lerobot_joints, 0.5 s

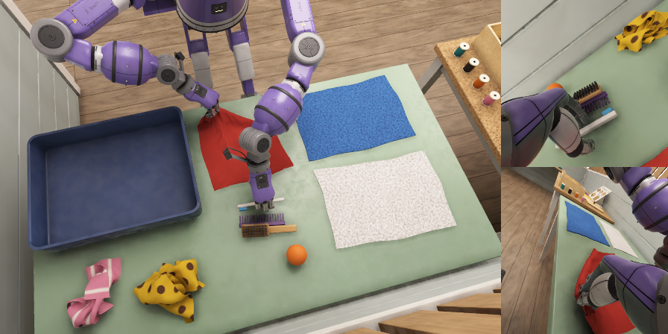R joints 121 64 -127 141 40 -36 37, 330 -109 43, 0 1 -100, 51 86 0, 0, tips 15 43 125, 22 51 126, 4 49 126, -13 47 121. L joints 103 4 -92 53 46 -58 64, 676 -32 25, 0 0 -100, -100 1 0, 29, tips 15 -25 124, 21 -69 125, 4 -69 125, -12 -69 121. Torso joints 404. Base. Camera 955 -135 1040, -36 10 -93, 25 97 1
{"right_j1.pos": 120.8, "right_j2.pos": 64.4, "right_j3.pos": -126.5, "right_j4.pos": 141.4, "right_j5.pos": 39.6, "right_j6.pos": -35.7, "right_j7.pos": 37.4, "right_grip.pos": 0, "right_thumb_x.pos": 14.9, "right_thumb_y.pos": 42.7, "right_thumb_z.pos": 125.3, "right_index_x.pos": 21.8, "right_index_y.pos": 50.5, "right_index_z.pos": 125.7, "right_middle_x.pos": 4.4, "right_middle_y.pos": 49.4, "right_middle_z.pos": 126.4, "right_ring_x.pos": -12.6, "right_ring_y.pos": 46.8, "right_ring_z.pos": 121.4, "left_j1.pos": 103.0, "left_j2.pos": 3.8, "left_j3.pos": -92.1, "left_j4.pos": 53.5, "left_j5.pos": 45.8, "left_j6.pos": -57.7, "left_j7.pos": 63.6, "left_grip.pos": 30, "left_thumb_x.pos": 14.5, "left_thumb_y.pos": -24.8, "left_thumb_z.pos": 124.1, "left_index_x.pos": 20.9, "left_index_y.pos": -68.8, "left_index_z.pos": 125.2, "left_middle_x.pos": 4.2, "left_middle_y.pos": -68.8, "left_middle_z.pos": 125.2, "left_ring_x.pos": -12.5, "left_ring_y.pos": -69.1, "left_ring_z.pos": 121.5, "t1.pos": 404.2, "forward.pos": 0.0, "left.pos": 0.0, "turn_left.pos": 0.0}

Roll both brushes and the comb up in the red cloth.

{"right_j1.pos": 120.8, "right_j2.pos": 64.4, "right_j3.pos": -126.5, "right_j4.pos": 141.4, "right_j5.pos": 39.6, "right_j6.pos": -35.7, "right_j7.pos": 37.4, "right_grip.pos": 0, "right_thumb_x.pos": 20.1, "right_thumb_y.pos": 81.3, "right_thumb_z.pos": 105.1, "right_index_x.pos": 18.1, "right_index_y.pos": 26.5, "right_index_z.pos": 113.7, "right_middle_x.pos": 5.7, "right_middle_y.pos": 36.5, "right_middle_z.pos": 119.2, "right_ring_x.pos": -12.5, "right_ring_y.pos": 47.0, "right_ring_z.pos": 121.1, "left_j1.pos": 105.1, "left_j2.pos": 6.1, "left_j3.pos": -90.6, "left_j4.pos": 58.8, "left_j5.pos": 46.7, "left_j6.pos": -61.7, "left_j7.pos": 63.8, "left_grip.pos": 31, "left_thumb_x.pos": 14.8, "left_thumb_y.pos": -24.6, "left_thumb_z.pos": 124.5, "left_index_x.pos": 20.8, "left_index_y.pos": -68.8, "left_index_z.pos": 125.7, "left_middle_x.pos": 3.8, "left_middle_y.pos": -68.7, "left_middle_z.pos": 125.2, "left_ring_x.pos": -12.5, "left_ring_y.pos": -69.0, "left_ring_z.pos": 121.5, "t1.pos": 404.3, "forward.pos": 0.2, "left.pos": 0.0, "turn_left.pos": 0.0}
